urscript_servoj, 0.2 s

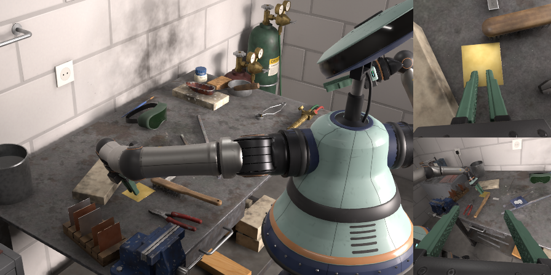R joints 48 38 -10 121 -77 83 5, 390 -91 398, 17 91 -38, 90 -30 -32, 80. L joints 56 72 -77 62 -63 57 -72, 467 500 22, 30 -33 -90, -75 -66 0, 13. Torso joints 424. Camera -1057 577 1107, 85 -18 -50, -18 -98 3
servoj([0.8370, 0.6643, -0.1712, 2.1045, -1.3414, 1.4435, 0.0931]) # right
rq_move(0) # right
servoj([0.9829, 1.2539, -1.3501, 1.0866, -1.1002, 0.9911, -1.2589]) # left
rq_move(212) # left
set_torso([0.424])

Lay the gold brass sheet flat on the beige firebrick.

servoj([0.9762, 1.2505, -1.3547, 1.0910, -1.1113, 0.9727, -1.2540]) # left
rq_move(203) # left
